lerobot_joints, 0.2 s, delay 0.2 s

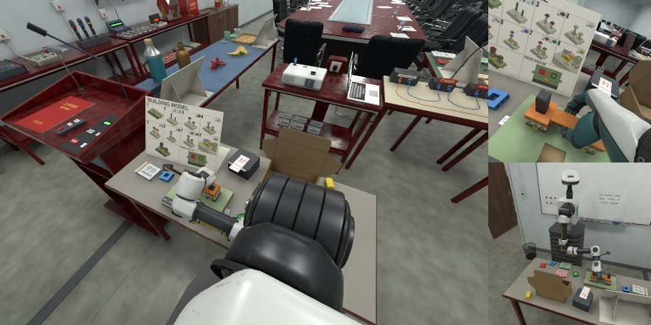R joints -5 14 106 -25 -85 99, 389 -407 83, 33 -1 -95, -1 -100 1, 22, tips 15 30 124, 24 66 125, 7 67 125, -10 43 56, -22 41 51. Torso joints 426. Base. Head -65 48. Camera 26 -73 730, 28 -60 -74, -90 -43 0
{"j1.pos": -4.7, "j2.pos": 14.2, "j3.pos": 105.5, "j4.pos": -24.8, "j5.pos": -85.4, "j6.pos": 98.6, "grip.pos": 23, "thumb_x.pos": 15.0, "thumb_y.pos": 29.7, "thumb_z.pos": 123.6, "index_x.pos": 23.6, "index_y.pos": 66.2, "index_z.pos": 124.9, "middle_x.pos": 6.6, "middle_y.pos": 66.6, "middle_z.pos": 124.6, "ring_x.pos": -10.0, "ring_y.pos": 43.0, "ring_z.pos": 55.9, "little_x.pos": -21.7, "little_y.pos": 41.5, "little_z.pos": 51.1, "t1.pos": 426.3, "forward.pos": 0.0, "left.pos": 0.0, "turn_left.pos": 0.0, "pan.pos": -64.5, "tilt.pos": 48.0}

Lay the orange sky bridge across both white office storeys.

{"j1.pos": -4.5, "j2.pos": 14.0, "j3.pos": 105.2, "j4.pos": -25.1, "j5.pos": -85.6, "j6.pos": 98.9, "grip.pos": 25, "thumb_x.pos": 14.9, "thumb_y.pos": 27.3, "thumb_z.pos": 123.6, "index_x.pos": 23.5, "index_y.pos": 68.4, "index_z.pos": 124.9, "middle_x.pos": 6.4, "middle_y.pos": 68.9, "middle_z.pos": 124.6, "ring_x.pos": -10.1, "ring_y.pos": 43.3, "ring_z.pos": 55.7, "little_x.pos": -21.3, "little_y.pos": 41.5, "little_z.pos": 51.1, "t1.pos": 426.3, "forward.pos": 0.0, "left.pos": 0.0, "turn_left.pos": 0.0, "pan.pos": -64.5, "tilt.pos": 48.0}
